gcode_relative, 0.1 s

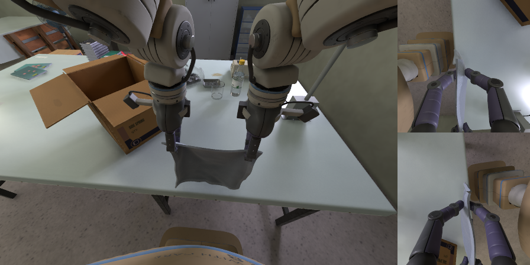R 313 -95 1007, -2 -6 -100, -99 17 1, 0, tips 0 -6 147, 0 10 148. L 321 84 1006, 4 5 -100, 100 1 4, 0, tips 0 9 145, 0 -7 145. Head 5 48. Camera 106 7 1293, 66 6 -75, 9 -100 0

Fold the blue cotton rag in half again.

T1 G91 G1 X0.0 Y0.0 Z0.0 A0.0 B0.0 C0.0 S0.5
